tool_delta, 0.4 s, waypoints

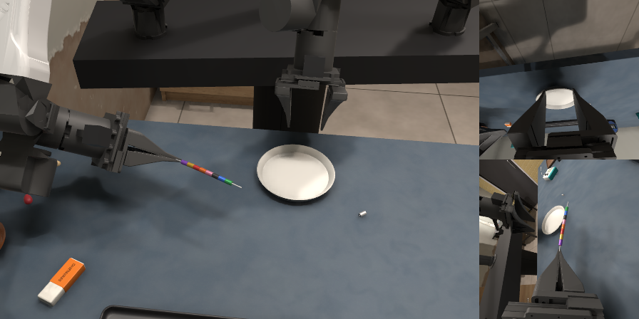R -90 454 468, 85 49 18, -27 70 -66, 0. L 110 481 583, -6 90 -43, 99 0 -15, 50. Camera 525, 0 70 72, 100 -1 0

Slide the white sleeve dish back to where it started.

R500500500500500500500 L506496508498502498499
